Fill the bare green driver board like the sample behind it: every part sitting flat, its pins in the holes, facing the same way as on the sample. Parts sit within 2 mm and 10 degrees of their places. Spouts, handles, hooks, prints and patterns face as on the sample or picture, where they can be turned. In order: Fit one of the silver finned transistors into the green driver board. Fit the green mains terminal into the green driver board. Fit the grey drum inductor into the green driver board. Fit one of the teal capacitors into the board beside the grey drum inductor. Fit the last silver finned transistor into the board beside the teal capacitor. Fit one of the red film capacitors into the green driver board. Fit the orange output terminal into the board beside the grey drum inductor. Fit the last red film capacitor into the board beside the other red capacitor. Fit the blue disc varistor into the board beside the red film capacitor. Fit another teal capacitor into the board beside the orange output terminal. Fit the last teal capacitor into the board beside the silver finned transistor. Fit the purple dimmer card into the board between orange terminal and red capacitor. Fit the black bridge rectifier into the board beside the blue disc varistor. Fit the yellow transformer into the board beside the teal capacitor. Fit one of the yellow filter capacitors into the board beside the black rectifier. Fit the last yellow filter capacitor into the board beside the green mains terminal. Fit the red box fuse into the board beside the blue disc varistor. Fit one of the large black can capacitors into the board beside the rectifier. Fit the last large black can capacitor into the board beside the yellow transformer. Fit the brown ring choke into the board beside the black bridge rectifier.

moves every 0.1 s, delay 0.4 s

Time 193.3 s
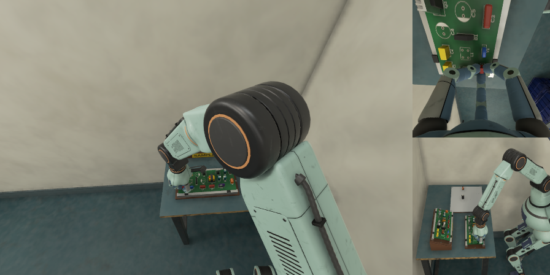C547 R476663334501600500463500407004t500491646i509506645m491505645e516537291

R500500500
R501496500
R501495499500499500500
R500496499
R500498500500498500500
R500500500500497500500
R501502500
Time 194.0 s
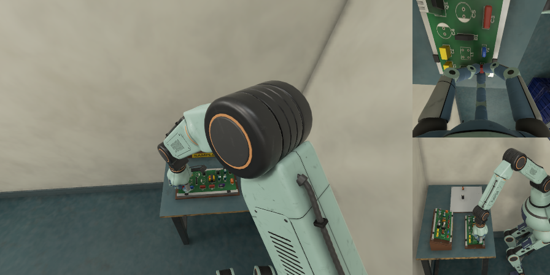C547 R476662334502600500463500407005t500490646i510505645m491505645e517536291

R500504500500499500500
R500504500
R500503500
R500503500
R500503500
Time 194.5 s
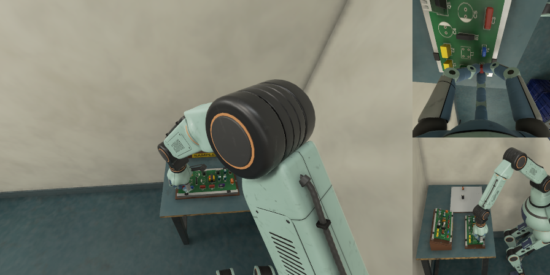C547 R476661334501600500467500406005t500490646i510505645m491505645e517536290

R500504500
hold
hold
hold
hold
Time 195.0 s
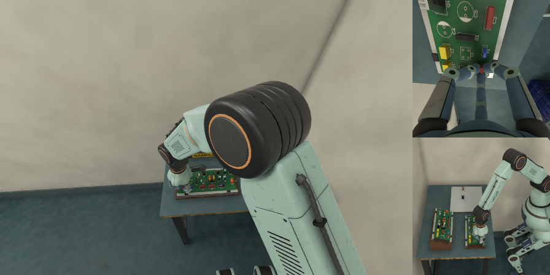C547 R476663334501600500467501406004t500491646i510505645m492505645e516537291

hold
R500500499
R500496499
R500495500
R500496500
Rt501509495i492492495m505496498
R499500500500499500500
